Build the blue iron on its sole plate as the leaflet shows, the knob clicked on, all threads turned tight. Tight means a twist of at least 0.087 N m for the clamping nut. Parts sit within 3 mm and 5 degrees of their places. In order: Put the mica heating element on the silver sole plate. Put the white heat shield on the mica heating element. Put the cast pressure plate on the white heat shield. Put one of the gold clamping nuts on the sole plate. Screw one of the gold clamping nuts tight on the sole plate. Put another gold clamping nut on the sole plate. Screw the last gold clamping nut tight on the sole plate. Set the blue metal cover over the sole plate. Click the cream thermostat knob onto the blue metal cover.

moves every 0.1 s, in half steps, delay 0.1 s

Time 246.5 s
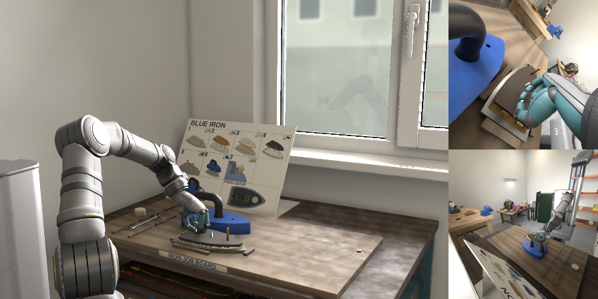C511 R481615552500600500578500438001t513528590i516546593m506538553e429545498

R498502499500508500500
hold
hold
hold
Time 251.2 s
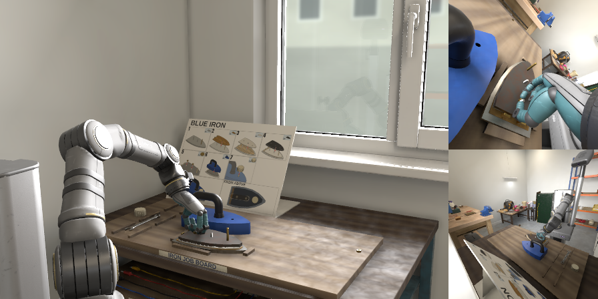C511 R480615552500600500568500427002t514527590i516547592m505537559e429547501

R500500500500532500500m500500497
R498502499500534500500
R498502499500532500500t504516491m500500498
R500502500500528500500
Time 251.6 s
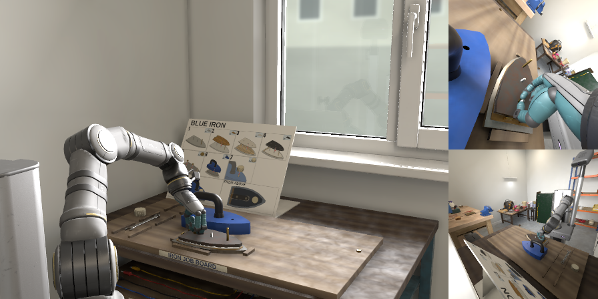C511 R480615552500600500555500416002t513528590i516547592m505537556e431550504

R500502500500520500500m500500498
R499502502500516500500
R499502502500512500500
R499502502500512500500m500501499
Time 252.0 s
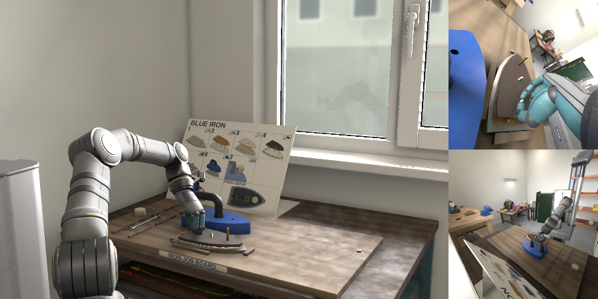C511 R480615552500600500545500411002t513528590i516546592m505537554e432552505

R500502500499512502500
R499502502499518502500
R499502502500522500500
R499502502500520500500
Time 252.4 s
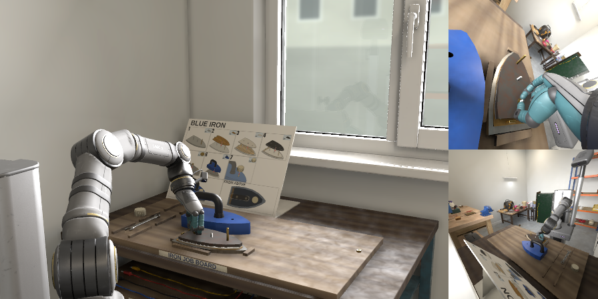C511 R480615552500600500538500408002t512528590i516546592m505538553e433553507

hold
hold
hold
hold
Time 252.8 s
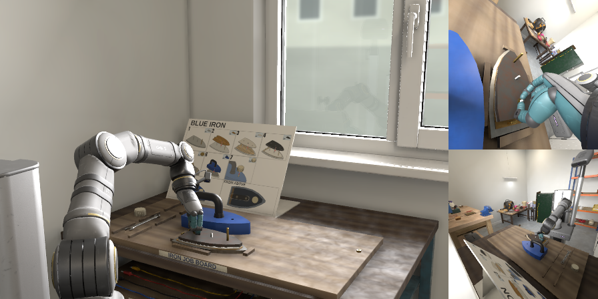C511 R480615552500600500531500405002t512528590i516546592m505538553e434554507

hold
hold
hold
R502500501
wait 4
Rt506516491
hold
hold
R502500501t504512494i502488492
Rt501504498i501496498
Rt500499500i500501500
Rt499498500i499502500
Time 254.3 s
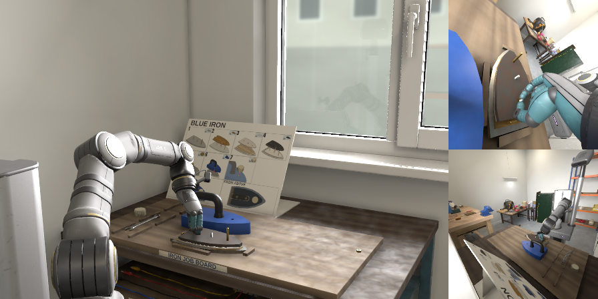C511 R480615552500600500531500405002t513528590i516546592m505538553e434554507

Rt499497500i499502500
Rt499497500i499503500
Rt500496500i499507500m500499502
Rt501498500m500499505
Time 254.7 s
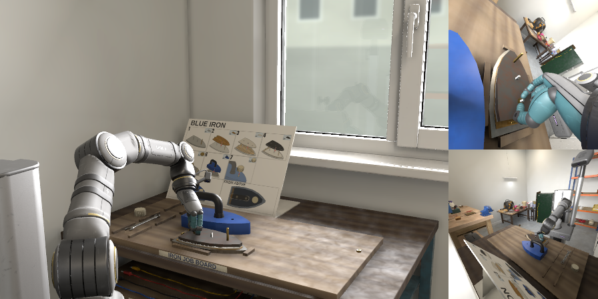C511 R480615552500600500531500405007t512524590i515551592m505538553e434554507

Rt502500501
Ri500501500m500500505
Rt501501500m500500505
hold
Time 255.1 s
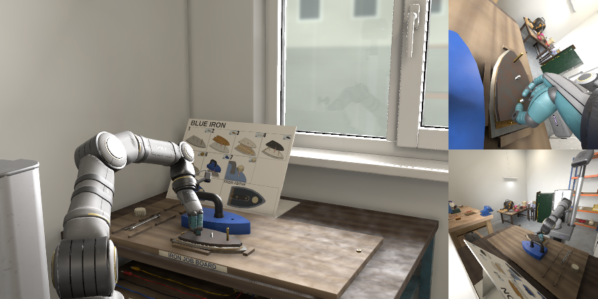C511 R480615552500600500531500405009t514524591i515554592m505537560e434554507

hold
Rm500500501
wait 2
R502486501
R502472501
R502454501
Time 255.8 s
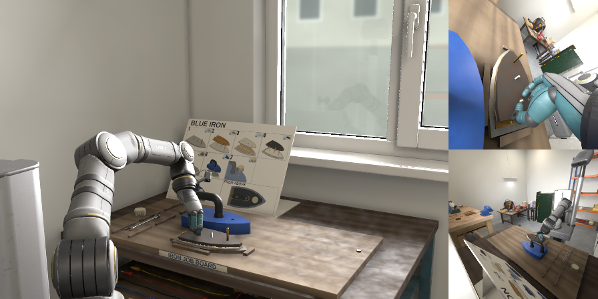C511 R480614552500600500531500405009t514524590i515554592m505536562e434554507

R501442498
R501440498
R501446498
R503464499
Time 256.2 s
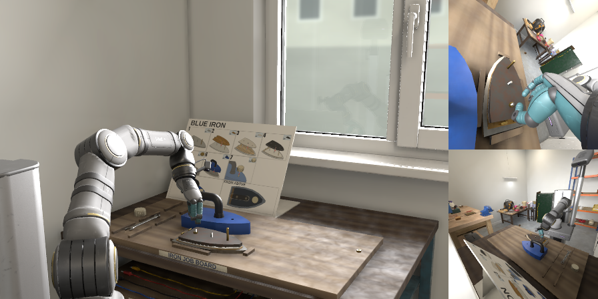C511 R480605552500600500531500405009t514524590i515554592m505536562e435552506

hold
hold
hold
hold
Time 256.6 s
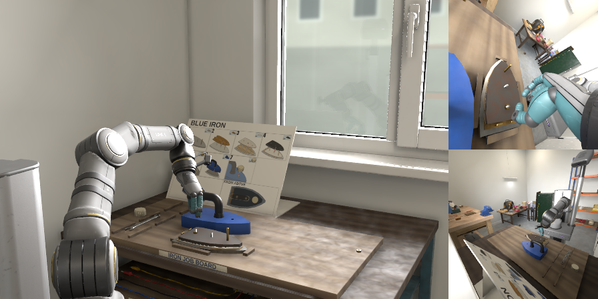C511 R480603552500600500531500405009t514524590i515554592m505536562e435552506

hold
R510492498500490500500t500499500i500501499
R521484496500480500500
R538480492500460500500
R552482489500444500500
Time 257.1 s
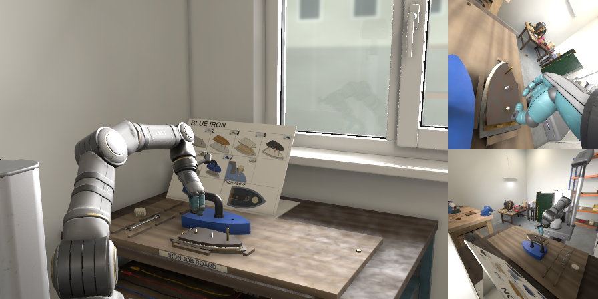C511 R482601551500600500539500408010t514524590i515555591m505537562e435550504

R568484488500428500500
R581486484500416500500
R589488484500410500500
R597490482500406500500
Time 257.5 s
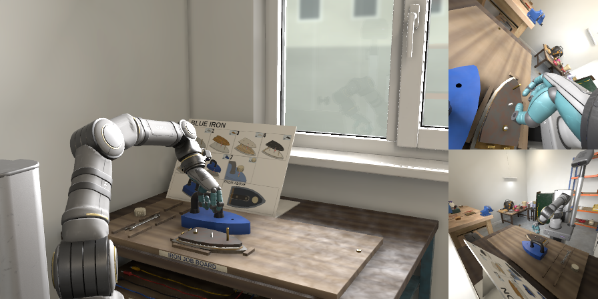C511 R493599549500600500572500430010t514524590i515555591m505537562e435543497

R602492480500406500500
R607494478500406500500
R614496477501406498500
R620498477501406498500
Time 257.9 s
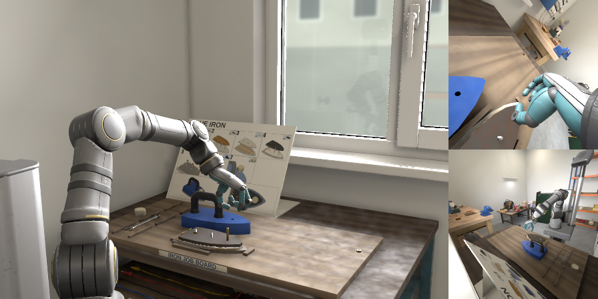C511 R509598546499600500596501472010t514524590i515555591m505537562e439537488

R629500477503406499500
R639502474503406499500
R651504471503410499500
R664506467502418496500
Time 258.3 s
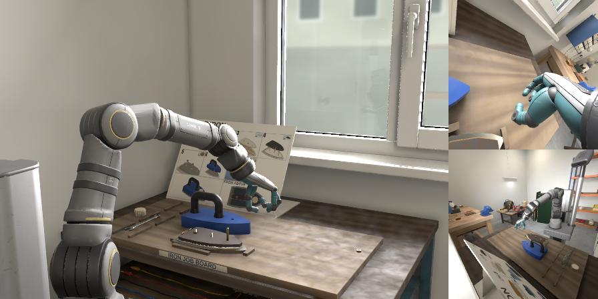C511 R528599543498600499598502521010t514524590i515555591m505537562e448535483

R673510467502440496500
R676516464503462497500
R676524464
R672532464
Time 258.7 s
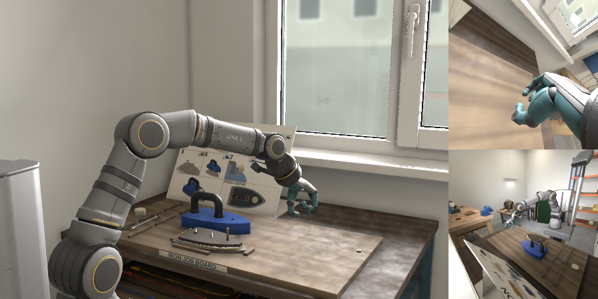C511 R554601538500600499589501546010t514524590i515555591m505537562e466541484

R661544468503496499500
R642552471
R610560477
R574558484
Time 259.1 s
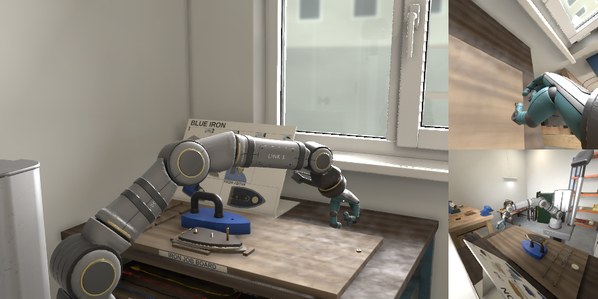C511 R576607534500600499588501548010t514524590i515555591m505537562e484557486

R541544489
R519526495
hold
hold
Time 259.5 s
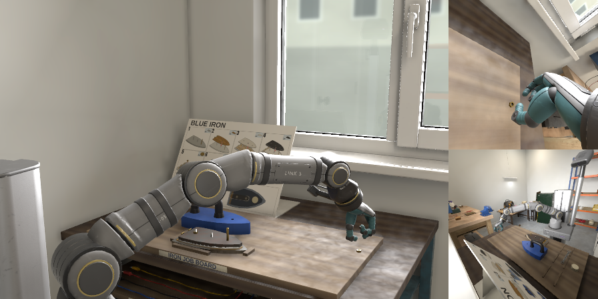C511 R581613532500600500588500548010t514524590i515555591m505537562e488564485

hold
hold
hold
hold
R499498502
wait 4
R498504499500506500500
R498508499500510500500
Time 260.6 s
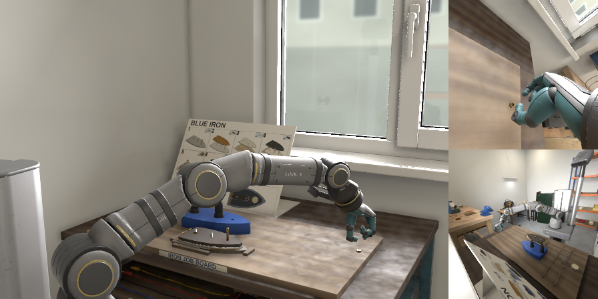C511 R581613533500600500588500548010t514524590i515555591m505537562e488564485

R498510499500516500500
R498512499500518500500
R500514500500518500500
R497514501500518500500
